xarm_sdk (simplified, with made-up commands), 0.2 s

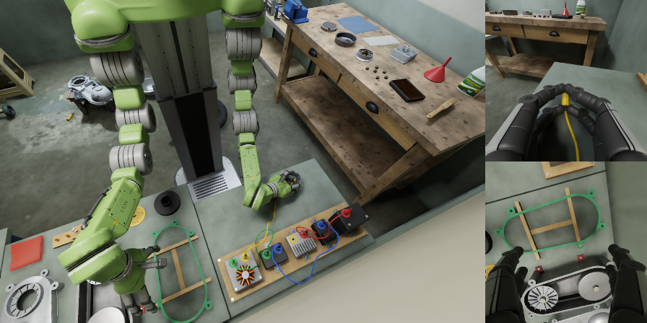R 611 -301 160, 7 5 -100, 97 -23 6, 126, tips 18 -74 147, 18 74 147, -18 74 147, -18 -74 147. L 448 297 27, -19 89 -41, 98 22 1, 0, tips 18 3 147, 18 -7 148, -18 -9 145, -18 9 145. Base. Camera 763 -110 830, -50 24 -83, 40 92 3
right.set_servo_cartesian([610.9, -301.0, 159.7, 176.5, -3.7, 76.8])
right.set_gripper_position(850)
right.move_thumb(18.4, -73.8, 146.7)
right.move_index(18.4, 73.7, 146.7)
right.move_middle(-18.4, 73.7, 146.7)
right.move_ring(-18.4, -73.7, 146.7)
left.set_servo_cartesian([447.6, 296.7, 27.2, 179.0, -65.8, 103.4])
left.set_gripper_position(0)
left.move_thumb(18.4, 3.3, 147.1)
left.move_index(18.4, -7.2, 147.5)
left.move_middle(-18.4, -9.4, 145.5)
left.move_ring(-18.4, 8.5, 145.3)
base.move(0.0, 0.0, 0.0)

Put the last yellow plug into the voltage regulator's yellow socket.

right.set_servo_cartesian([610.9, -301.0, 159.8, 176.5, -3.7, 76.8])
left.set_servo_cartesian([453.1, 296.1, 33.3, 172.7, -63.9, 109.6])
left.move_thumb(18.4, -11.7, 139.1)
left.move_index(18.4, 15.9, 135.6)
left.move_middle(-18.4, 7.6, 137.5)
left.move_ring(-18.4, -8.4, 137.3)
